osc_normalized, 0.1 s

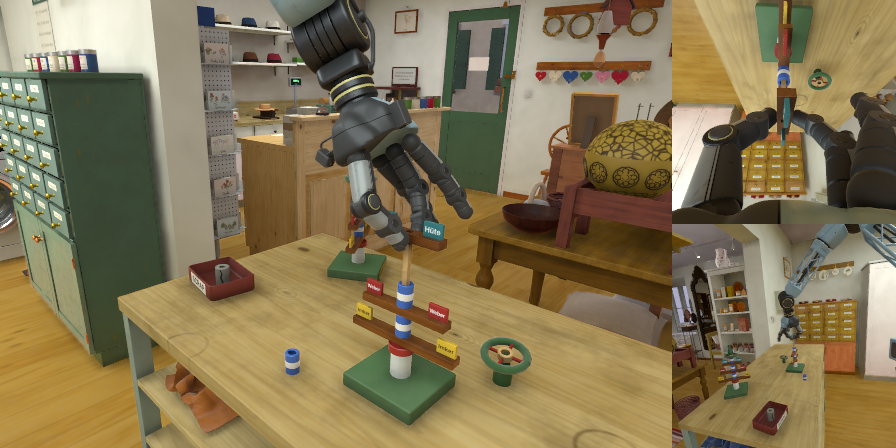R 467 -582 242, -16 -46 -87, 92 -39 3, 15, tips 0 -20 176, 30 95 176, 0 18 178, -30 96 176. Camera -91 -700 431, 89 34 -31, 37 -93 1

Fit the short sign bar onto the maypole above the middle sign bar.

[-0.004, 0.002, -0.042, 0.000, 0.000, 0.000, 1.00, 0.000, 0.000, 0.000, 0.000, 0.000, 0.000, 0.000, 0.000, 0.000, 0.000, 0.000, 0.000]
